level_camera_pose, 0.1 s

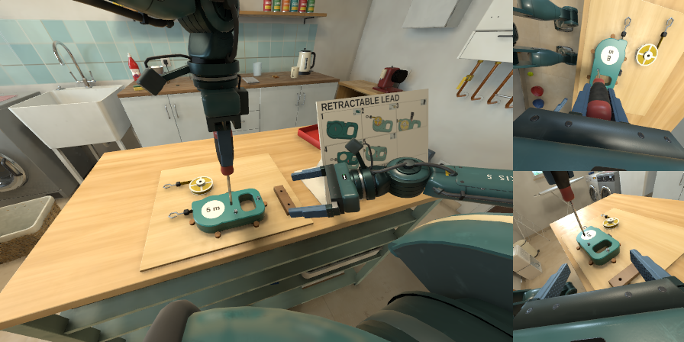R 93 291 285, -91 38 18, 20 1 98, 110. L -60 178 277, -1 100 0, -28 0 96, 29. Base. Camera 399, 0 62 78, 100 0 0
R523573321409538518520501598110 L485545319499600500472500596029 B500500500

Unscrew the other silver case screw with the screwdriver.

R523573321410539518520501598110 L474543315499600500472500596000
